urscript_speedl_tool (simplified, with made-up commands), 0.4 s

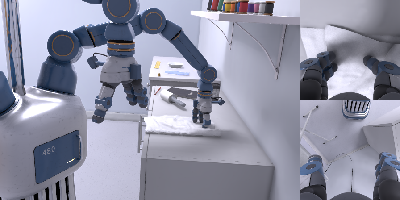R -58 215 646, 0 100 0, 55 0 84, 115, tips 0 -72 116, 15 70 117, -15 70 117. L 245 462 1215, 0 100 4, 18 4 -98, 56, tips 0 39 116, 15 -39 117, -15 -39 117. Camera 1336, 1 29 96, 100 -5 0

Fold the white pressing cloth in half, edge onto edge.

right: speedl(in_tool([0.000, 0.000, 0.000, 0.00, 0.00, 0.00]), a=5)
right: rq_move(0)
right: set_thumb([0.000, 0.000, 0.000])
right: set_index([0.000, 0.000, 0.000])
right: set_middle([0.000, 0.000, 0.000])
left: speedl(in_tool([0.004, -0.004, -0.021, 0.00, 0.00, 0.00]), a=5)
left: rq_move(122)
left: set_thumb([0.000, 0.003, 0.000])
left: set_index([0.000, 0.000, 0.000])
left: set_middle([0.000, 0.000, 0.000])
